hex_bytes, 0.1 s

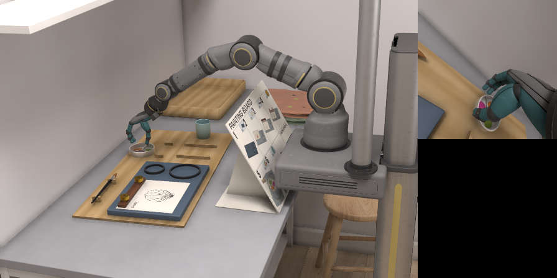R -269 799 1932, -3 100 2, -92 -3 38, 40, tips 12 13 104, 20 65 105, 5 66 105. Base. Camera 885, -2 38 92, 100 4 0

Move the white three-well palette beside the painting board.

76C8508107F9808827808800800800800800800800800800800800800
